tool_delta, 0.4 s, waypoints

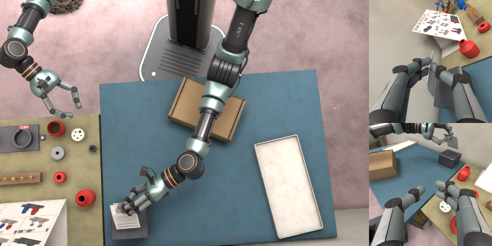R -354 1129 217, 65 45 -62, -67 -6 -74, 20, tips 0 -19 146, 12 18 147, -12 18 146. L -181 1119 -81, -84 18 -51, -16 82 55, 0, tips 0 7 144, 12 -6 146, -12 -7 146. Base. Camera 2161, 0 99 15, 100 0 0

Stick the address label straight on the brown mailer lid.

R500500500500500500501t500500500i500499501m500500500 L504495498499500499500t500492496i500508497m500505498 B500500500
